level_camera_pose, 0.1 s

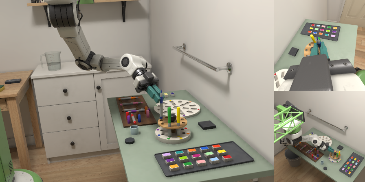R 72 397 1083, 52 54 -67, -79 0 -61, 11. Base. Camera 1334, -2 32 95, 100 5 0
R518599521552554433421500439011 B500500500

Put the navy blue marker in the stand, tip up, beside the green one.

R518602519555548432422500438000
